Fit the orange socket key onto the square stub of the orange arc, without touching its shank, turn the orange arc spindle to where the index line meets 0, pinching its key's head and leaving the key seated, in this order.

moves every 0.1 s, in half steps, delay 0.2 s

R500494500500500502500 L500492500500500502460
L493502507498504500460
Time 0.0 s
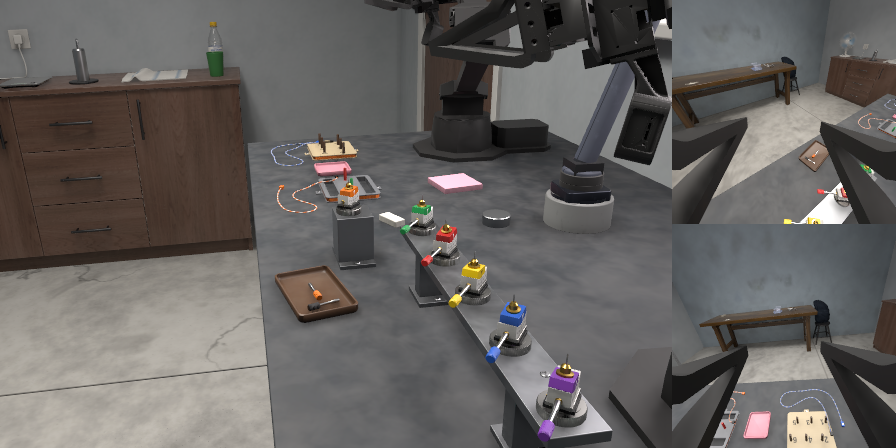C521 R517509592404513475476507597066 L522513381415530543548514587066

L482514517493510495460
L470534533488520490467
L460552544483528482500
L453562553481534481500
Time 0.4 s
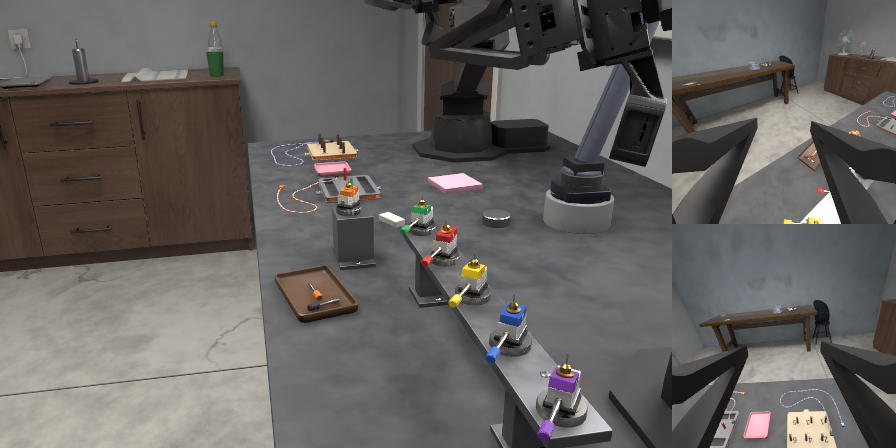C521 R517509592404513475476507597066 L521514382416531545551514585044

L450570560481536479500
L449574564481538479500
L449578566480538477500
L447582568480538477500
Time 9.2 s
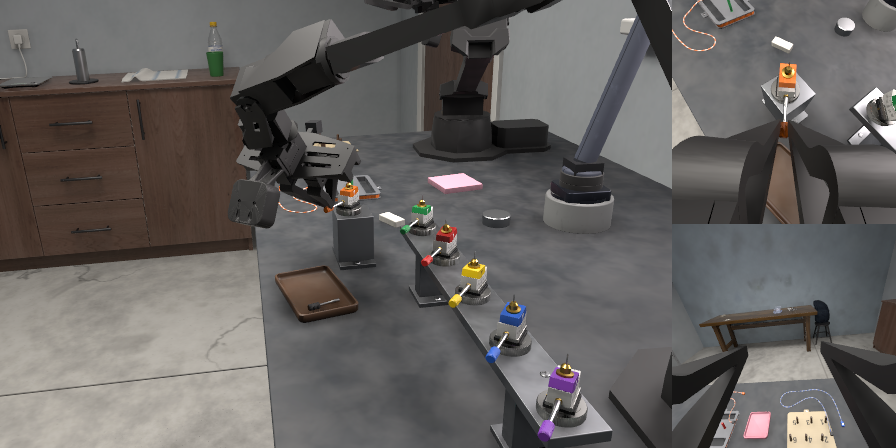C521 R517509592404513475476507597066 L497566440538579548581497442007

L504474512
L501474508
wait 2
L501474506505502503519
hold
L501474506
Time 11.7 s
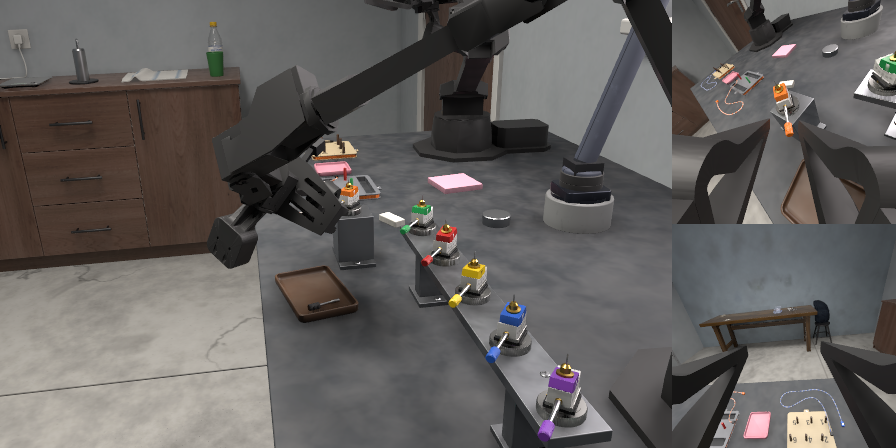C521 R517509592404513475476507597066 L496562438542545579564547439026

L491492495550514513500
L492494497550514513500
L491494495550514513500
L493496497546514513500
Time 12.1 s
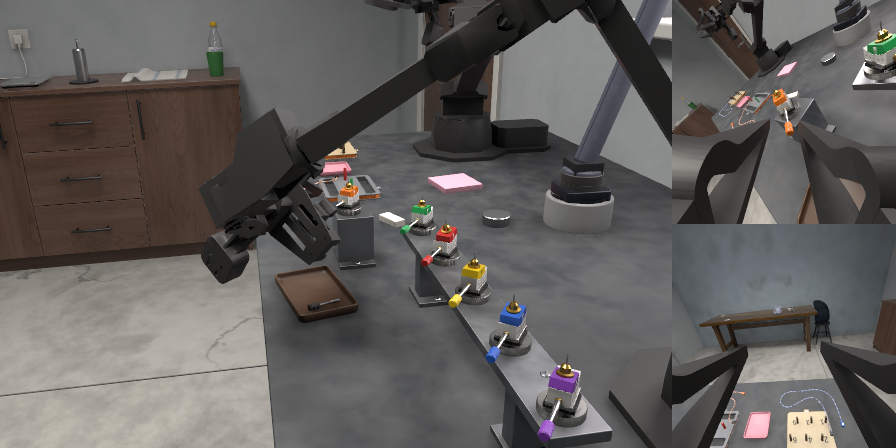C521 R517509592404513475476507597066 L496562438547527584556565448026

L496494499542514512500
L496494501534512509500
L496494503525508506500
L497492505517506506500
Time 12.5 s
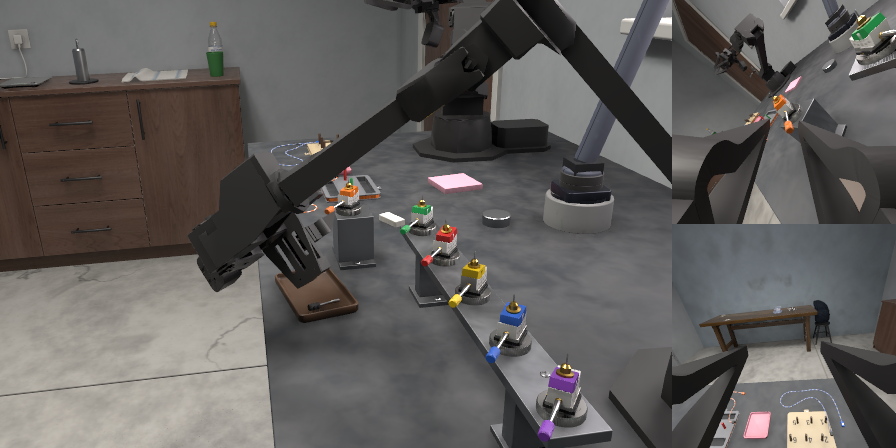C521 R517509592404513475476507597066 L496563437552509585548579462026

hold
hold
hold
L501492508505500503500
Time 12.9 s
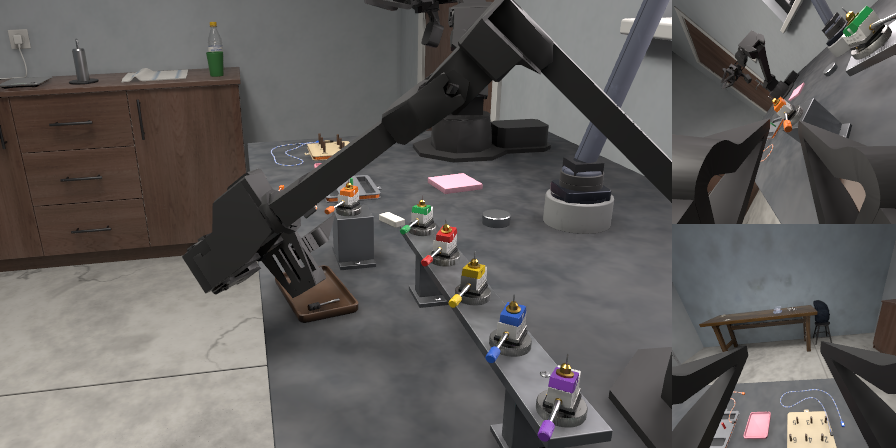C521 R517509592404513475476507597066 L496564437555502583545583468026

L504496512505498503500
L506486513505498505500
L506474513505498507500
L506466515
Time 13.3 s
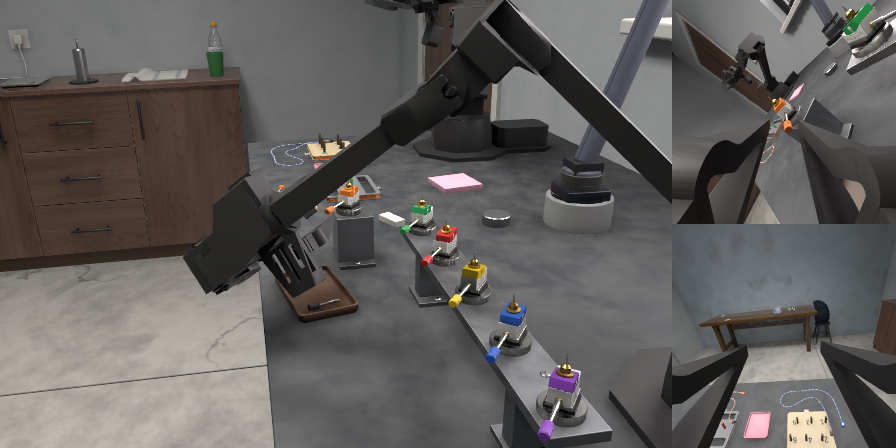C521 R517509592404513475476507597066 L496564438556501583544584469026

L507460517
L507460517505500509500
L504458516
hold
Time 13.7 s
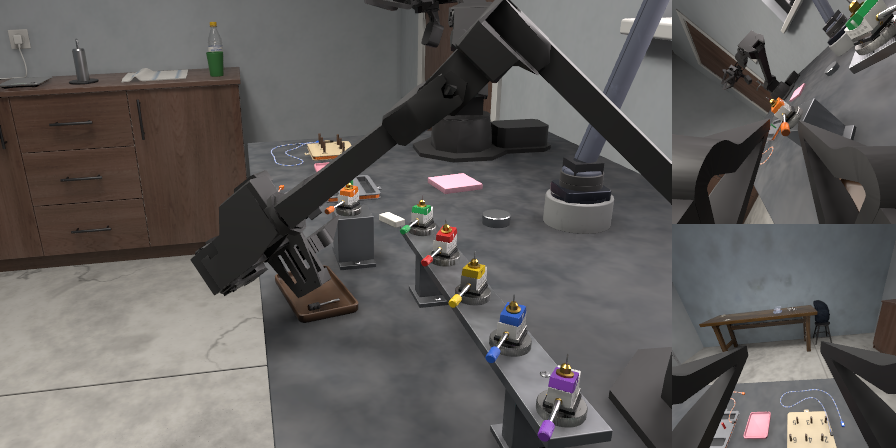C521 R517509592404513475476507597066 L497565440555501583545584470026

hold
hold
hold
L499464504503500508474
L499470504
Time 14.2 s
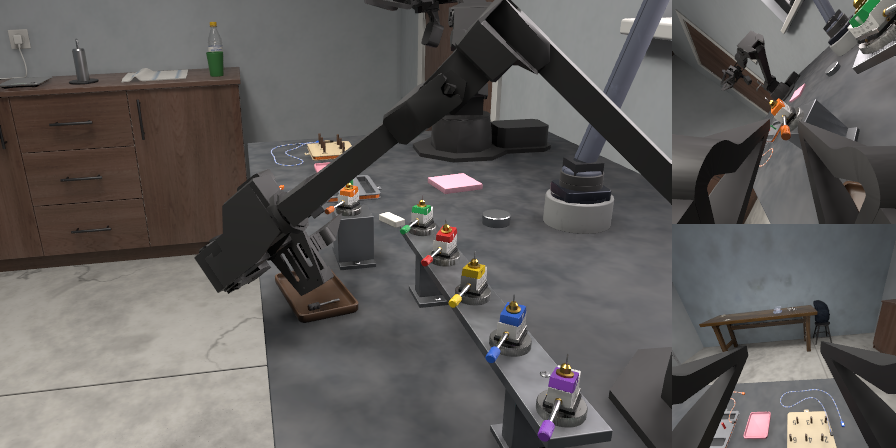C521 R517509592404513475476507597066 L498565441556500583545584470026

hold
L498472502505500507500
hold
hold
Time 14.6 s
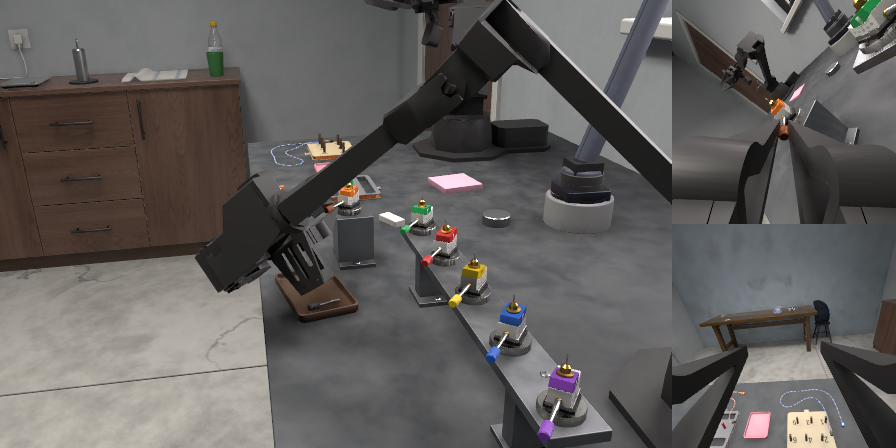C521 R517509592404513475476507597066 L498565441556500583545584470007

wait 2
L498472502526500539500
L498472502549500574500
L498472502567500599500
L498472502574500608500
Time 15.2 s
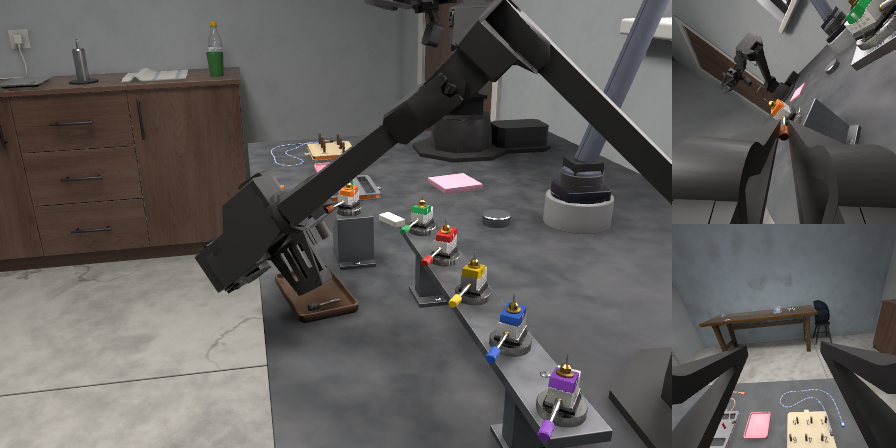C521 R517509592404513475476507597066 L498565441556500583538589475007

L498472502575500612500
L498472502575500612500
L498472502575500612500
L498472502575500612500
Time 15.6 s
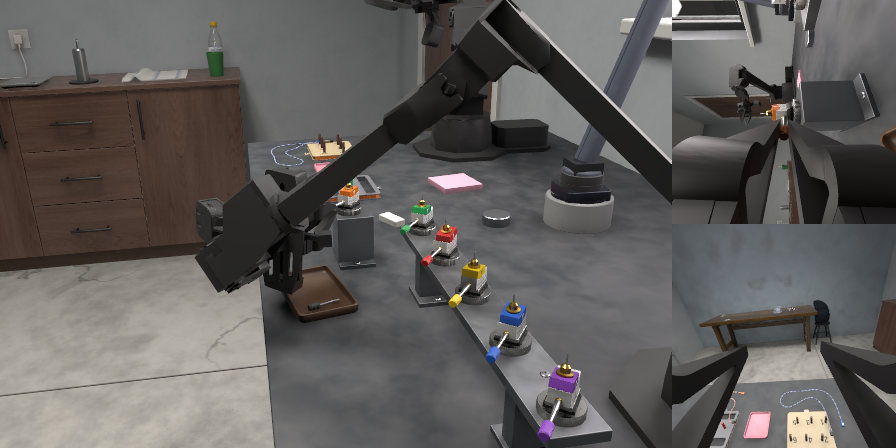C521 R517509592404513475476507597066 L498565441556500583481597512007

L498472502577500612500
L498470502577500612500
L498470502575500612500
L498470502575500612500
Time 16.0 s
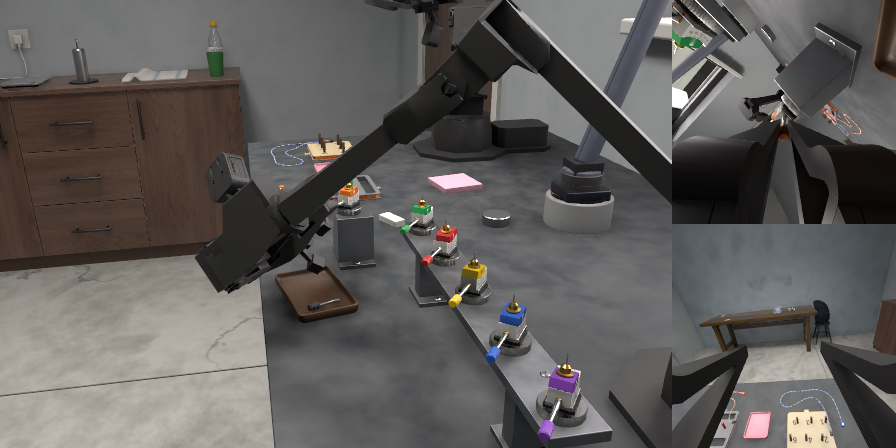C521 R517509592404513475476507597066 L498565441556500583432557545007

L498470502575500612500
L498470502577500612500
L498470502577502612500
L498470502572502607500
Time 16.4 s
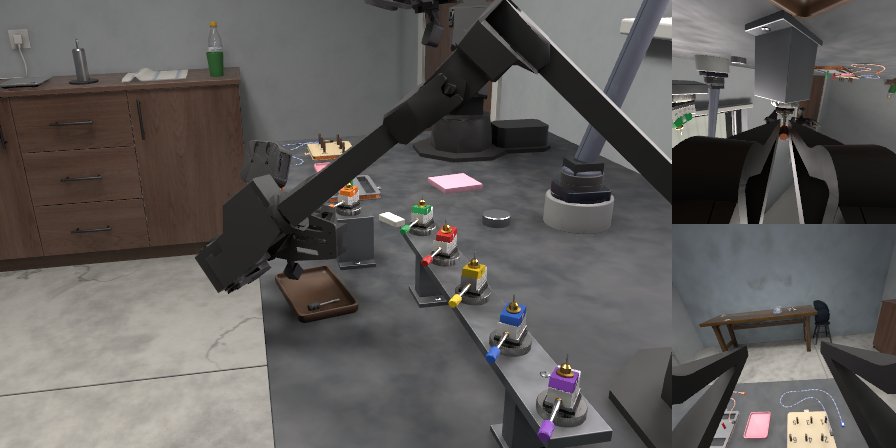C521 R517509592404513475476507597066 L498565441556501583418488555007

L498470502554502577500
L498470502531500546500
hold
hold
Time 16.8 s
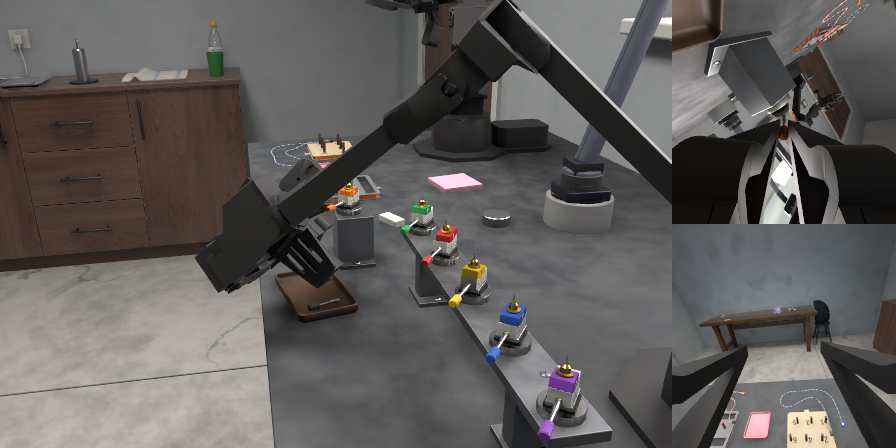C521 R517509592404513475476507597066 L498565441556500583439433541007

hold
L498470502505500507510
hold
hold
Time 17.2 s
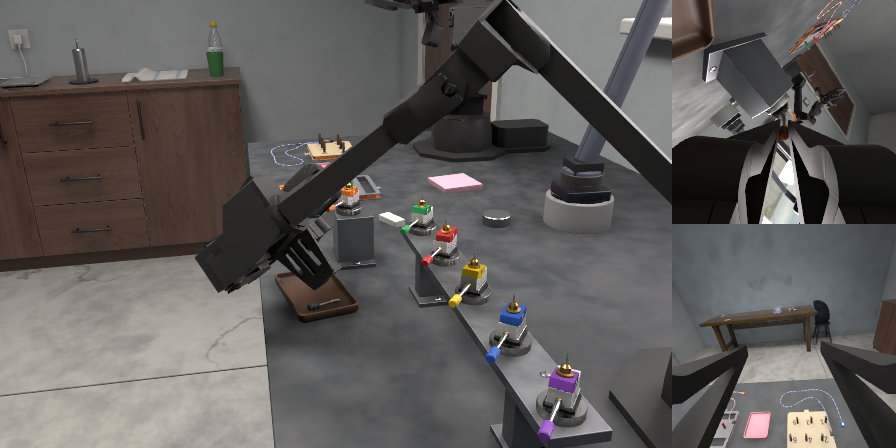C521 R517509592404513475476507597066 L498565441556500583441430540008

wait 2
L498470502490500485500
L498470502469500454500
L498470502451500426500
L498470502441500412500
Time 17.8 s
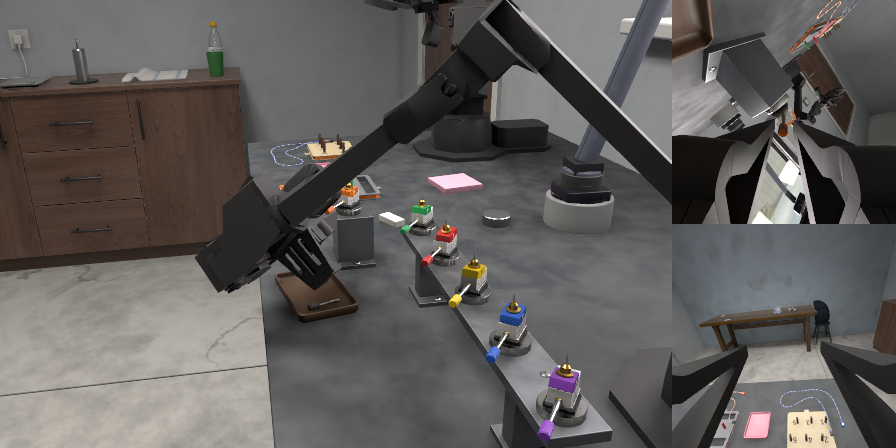C521 R517509592404513475476507597066 L498565441555500583440431540017

L498470502438500406500
L498470502436500406500
L498472502436500406500
L498472502436500406500
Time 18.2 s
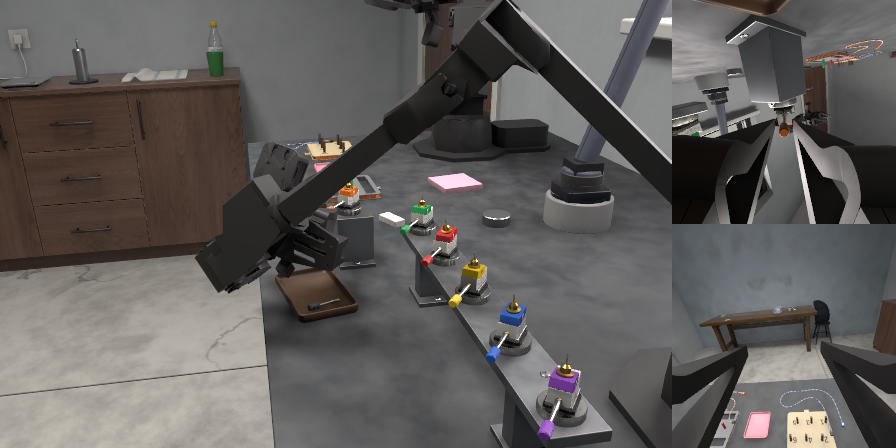C521 R517509592404513475476507597066 L498565441556500583418482555017

L498472502435500404500
L498472502435500404500
L498472502449500425500
L498472502469500456500
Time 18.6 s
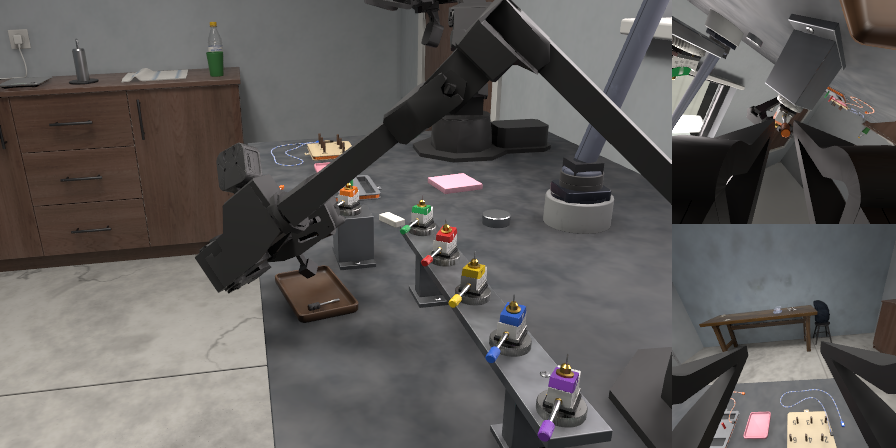C521 R517509592404513475476507597066 L498565441555500583428549548017

hold
hold
L498472502503500506483
hold
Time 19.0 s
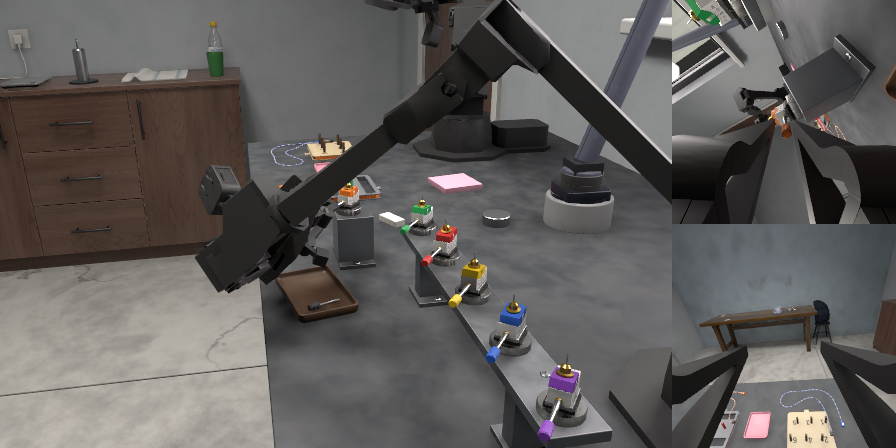C521 R517509592404513475476507597066 L498565441555500583451581532017

hold
hold
hold
hold
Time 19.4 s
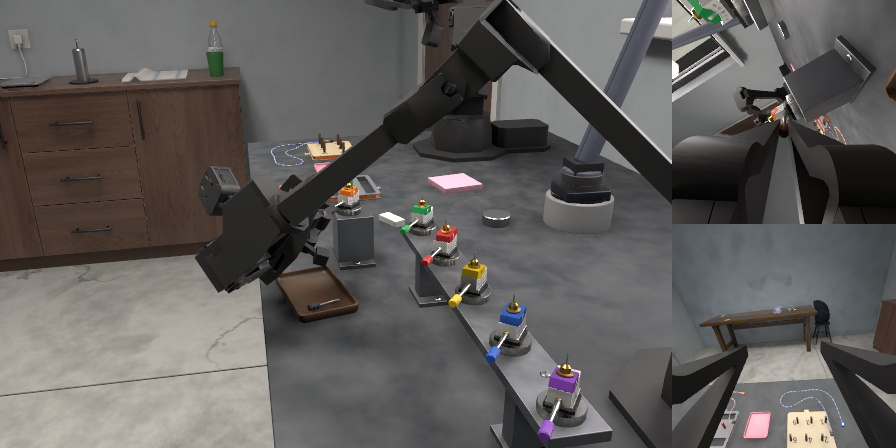C521 R517509592404513475476507597066 L498565441555500583452582532007

L498472502526500537500
L498472502547500570500
L498472502565502596500
L498472502570502603500
L498472502570500605500
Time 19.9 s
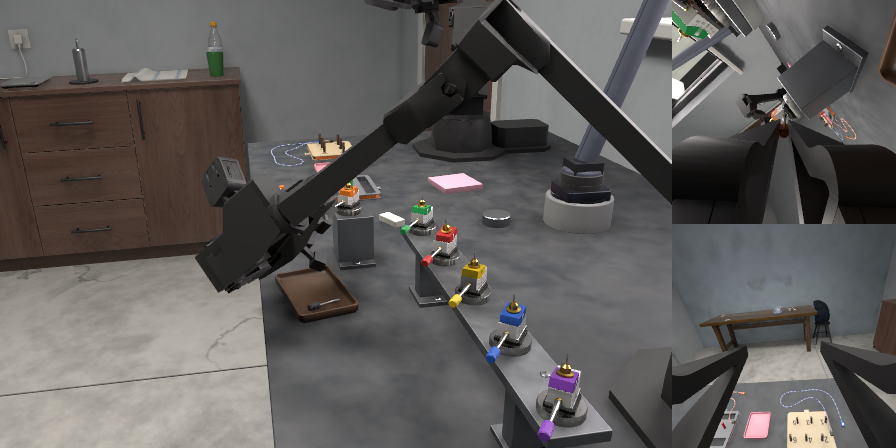C521 R517509592404513475476507597066 L498565441555500583437565542007

L498472502572500607500
L498472502572500607500
L499472504572500607500
L499472504572500605500
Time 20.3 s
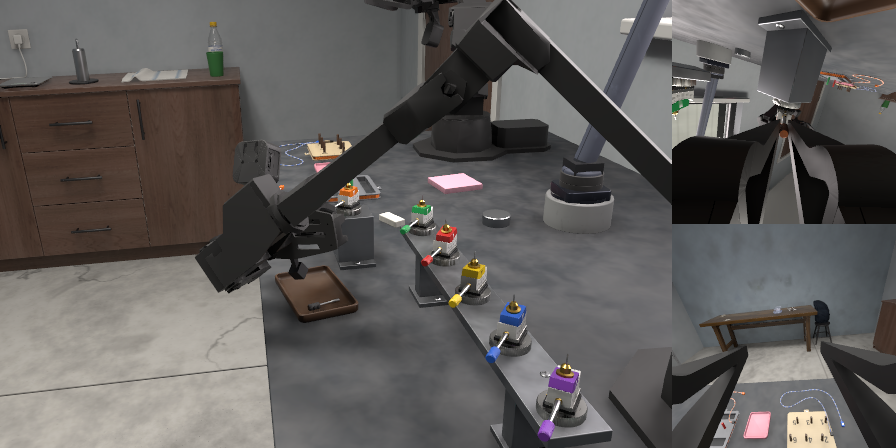C521 R517509592404513475476507597066 L498565441556500583417503556007

L498472502567500599500
L498472502549500574500
hold
L498472502513500520500
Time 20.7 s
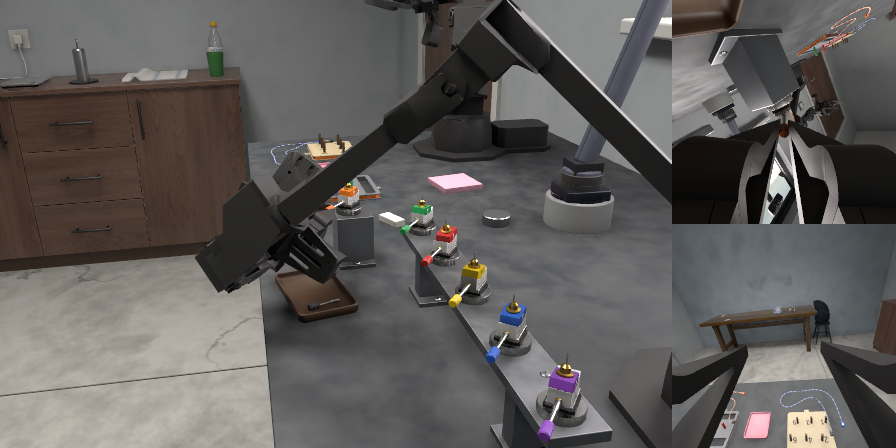C521 R517509592404513475476507597066 L498565441556500583433440545007

hold
hold
hold
L498472502505500505511
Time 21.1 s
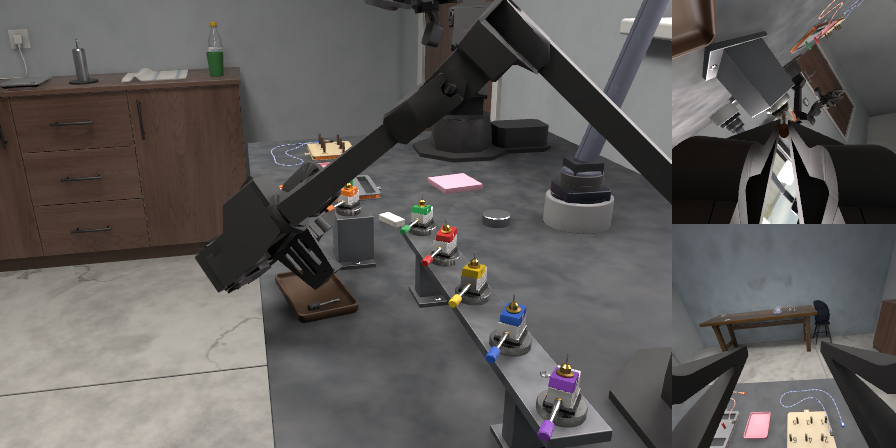C521 R517509592404513475476507597066 L498565441556500583440431540007

hold
hold
hold
L498472502495500493500
L498472502472500462500
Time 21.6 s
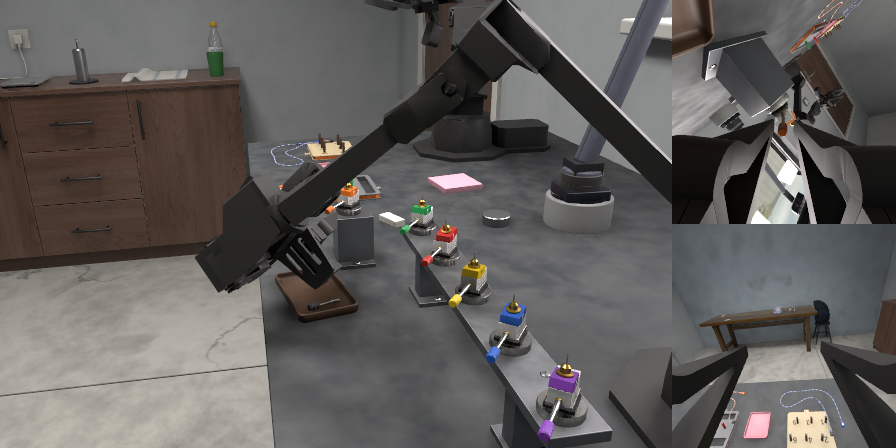C521 R517509592404513475476507597066 L498565441556500583440431540018

L498472502449500427500
L498472502435500404500
L498474502430500397500
L498474502428500395500
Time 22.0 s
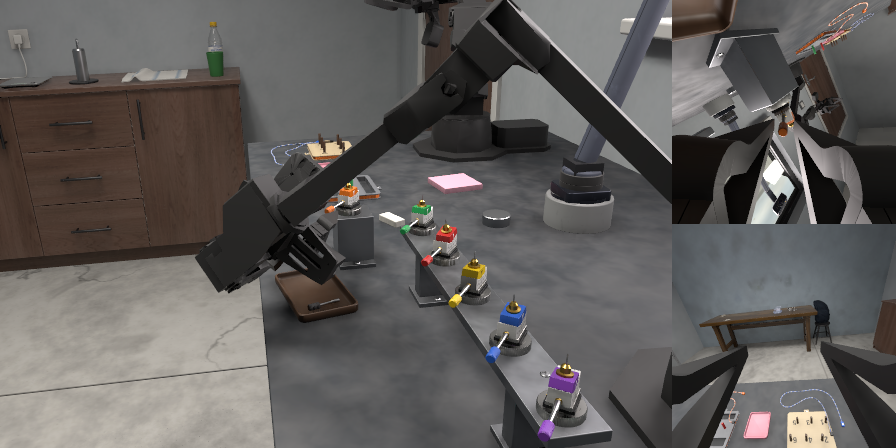C521 R517509592404513475476507597066 L498565441556500583432443546018

L498474502428500395500
L498472502428500393500
L498472502428500393500
L498472502428500393500
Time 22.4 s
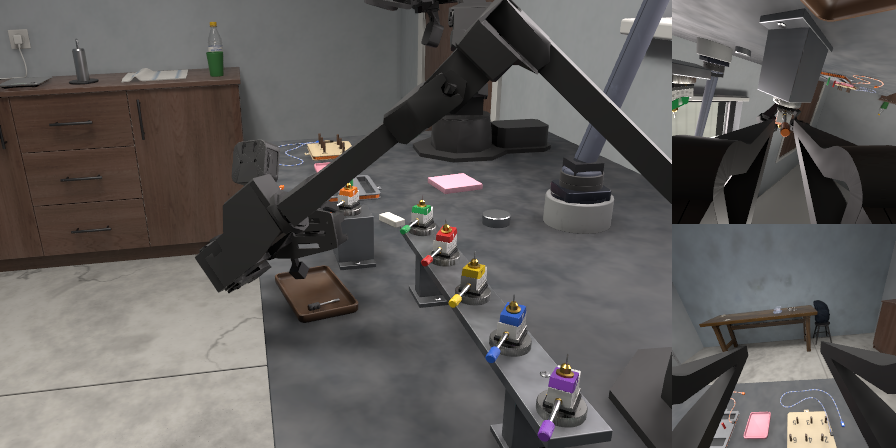C521 R517509592404513475476507597066 L498565441556500583419523554018

L498472502438500408500
L498472502459500441500
hold
L498472502495500495500
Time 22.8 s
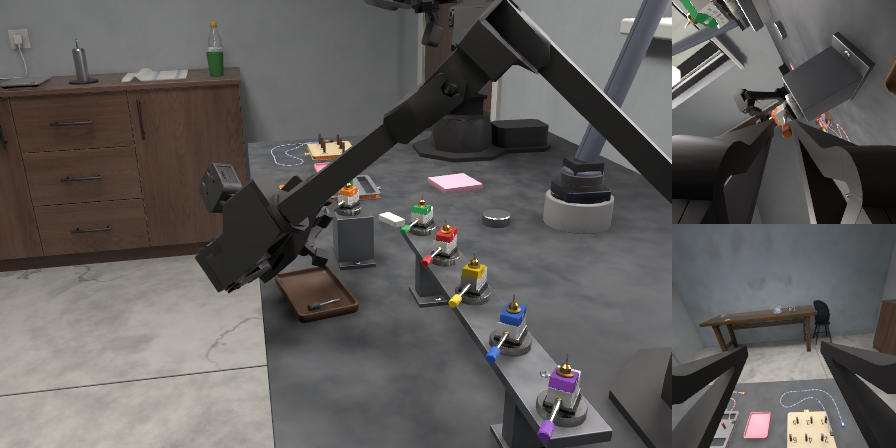C521 R517509592404513475476507597066 L498565441555500583454583531018

hold
hold
L498478500
L496480499503498508500
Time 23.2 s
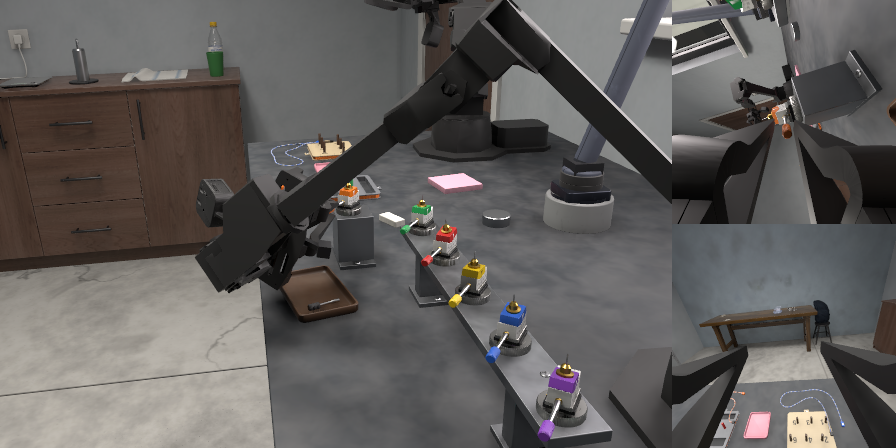C521 R517509592404513475476507597066 L498565441555500583467592522018

L496482499
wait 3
L498480500501498506482
hold
hold
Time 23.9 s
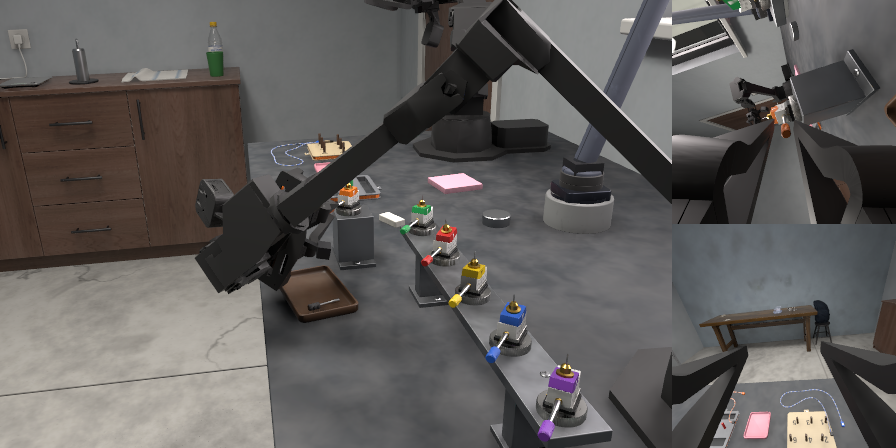C521 R517509592404513475476507597066 L498565441555500583466591522018

L498476498503500506500
hold
hold
hold
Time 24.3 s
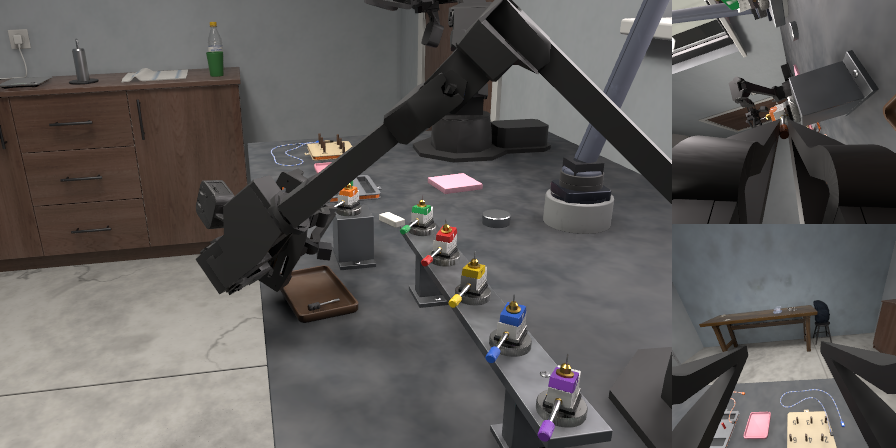C521 R517509592404513475476507597066 L498566441555500584466591522007

hold
L499478504
L501478508506500511500
L501478508524500539500
L501478508545500572500
L501478508563500598500
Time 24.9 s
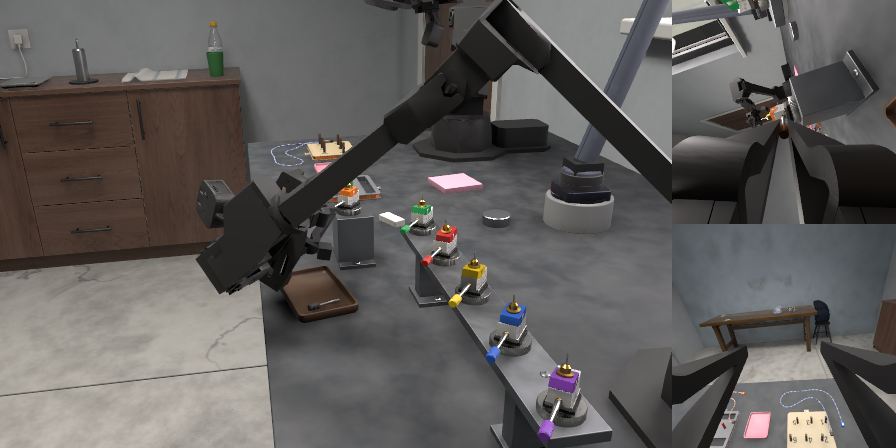C521 R517509592404513475476507597066 L498566441555500584464591523007

L501478508568500607500
L501478508571500611500
L503478508571500611500
L503478508571500613500
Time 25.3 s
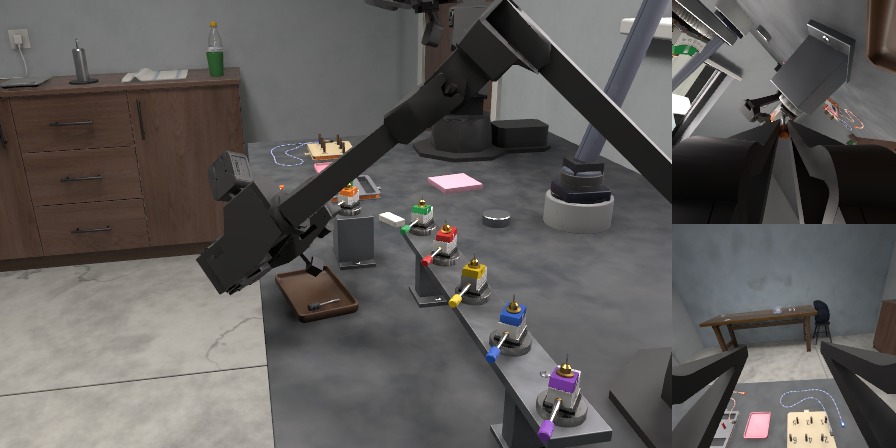C521 R517509592404513475476507597066 L498566441555500584428552547007

L501476508571502613500
L501476508571502613500
L501474508568502607500
L501474504550502580500
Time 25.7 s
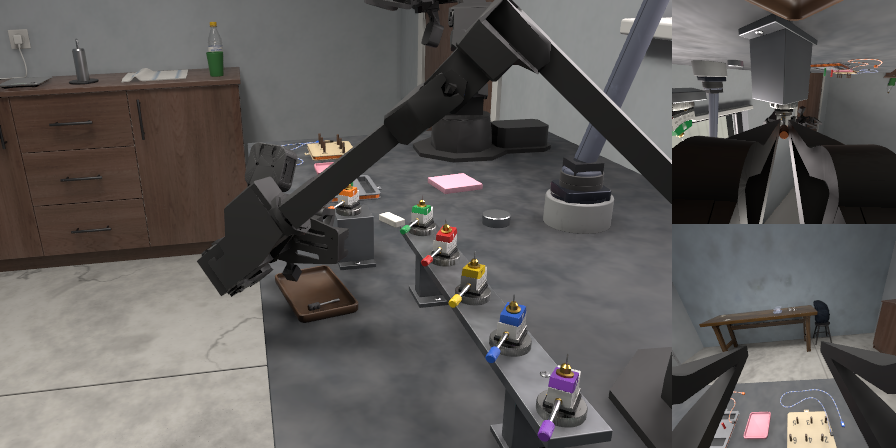C521 R517509592404513475476507597066 L498566441554500584417482553007

L498474500
L498476498
hold
hold
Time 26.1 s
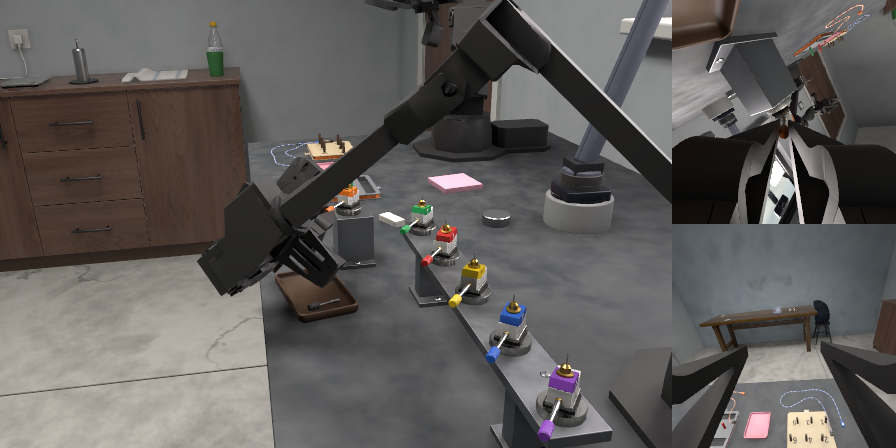C521 R517509592404513475476507597066 L498566441554500584432440543007

hold
hold
L498476498503502508527
hold
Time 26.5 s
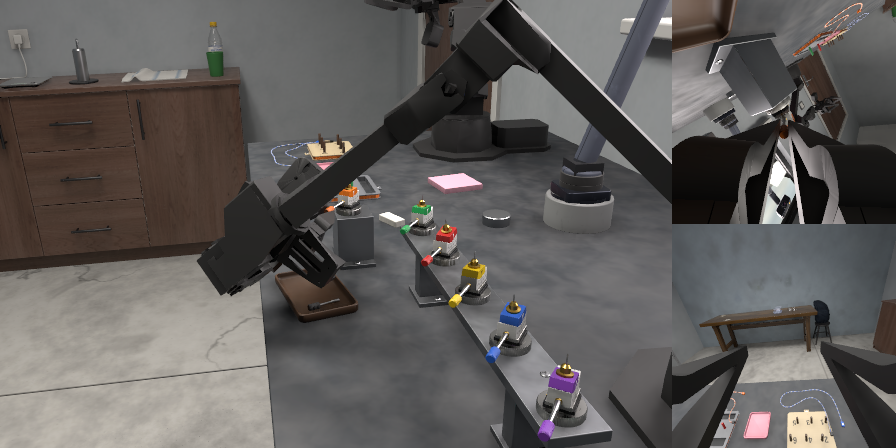C521 R517509592404513475476507597066 L498566441554500584433440543007

hold
hold
L496474501
hold
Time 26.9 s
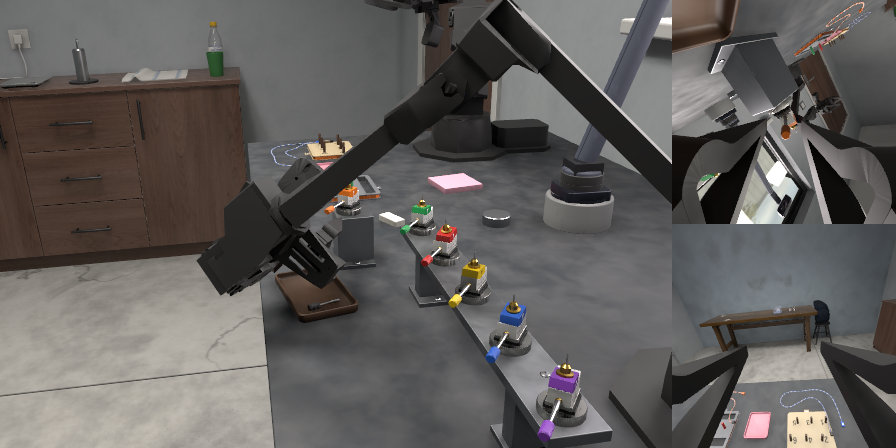C521 R517509592404513475476507597066 L498566441555501584433440544034

L496472499
L491466493503500508500
L486456486501500510500
L478440475496500515500
L473422466489498522500
L472404464480498527500
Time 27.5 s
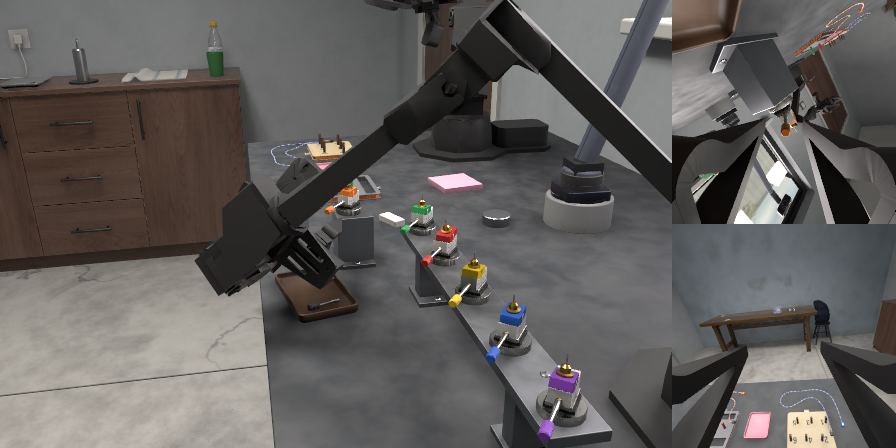C521 R517509592404513475476507597066 L497566440555501584433440544034

L475392467474498532500
L485390478470498533500
L492392485470498533500
L495398491474498530500
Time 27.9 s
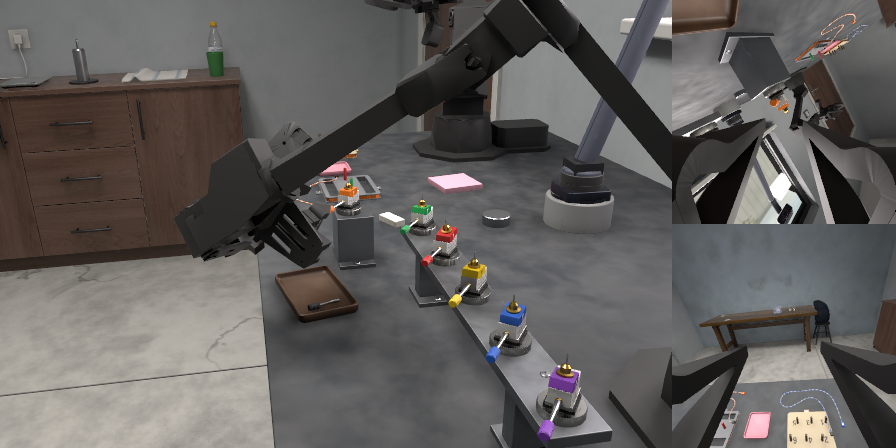C521 R517509592404513475476507597066 L494559435554515582438441552034

L497410494480500527500
L498426498487500522500
hold
L500450502
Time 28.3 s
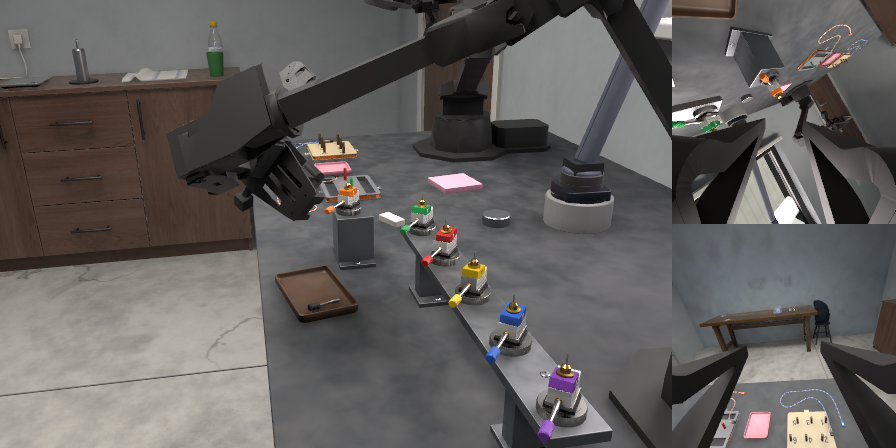C521 R517509592404513475476507597066 L493550433552533579443445561034

hold
hold
hold
hold
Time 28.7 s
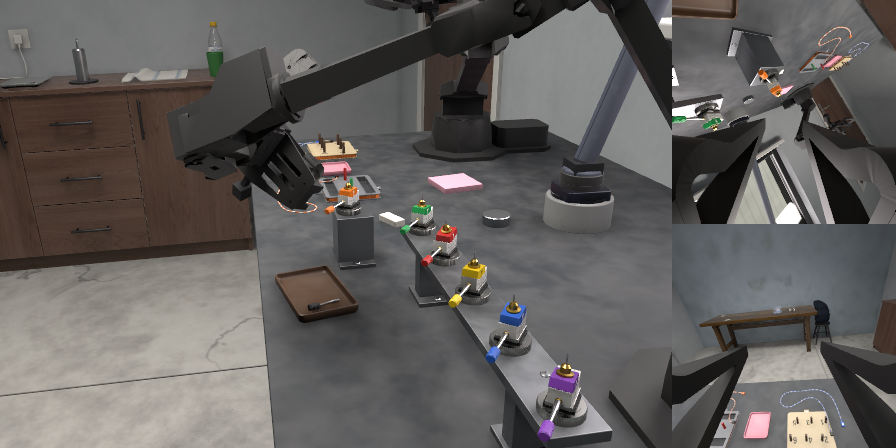C521 R517509592404513475476507597066 L493549433552536578444445562034

hold
hold
hold
hold
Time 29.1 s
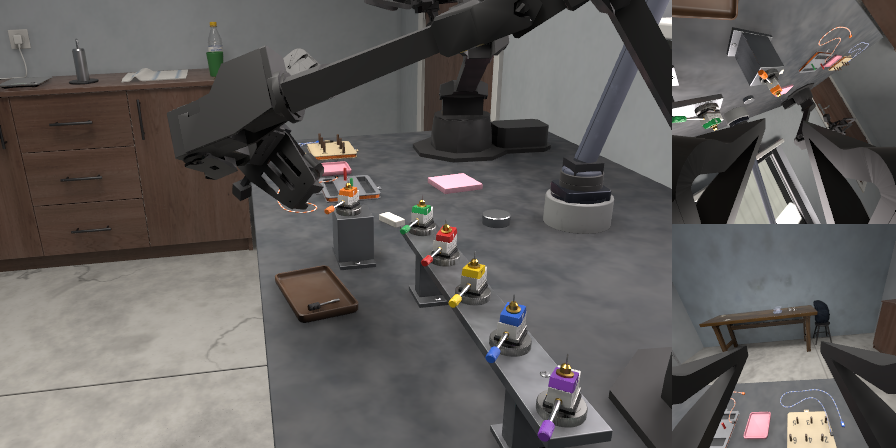C521 R517509592404513475476507597066 L493549433552536578444445562034

hold
hold
hold
hold
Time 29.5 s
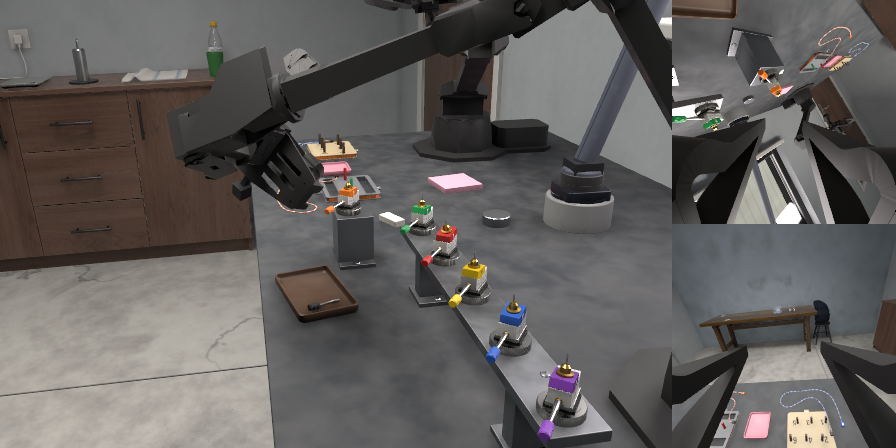C521 R517509592404513475476507597066 L493549433552536578444445562034

done
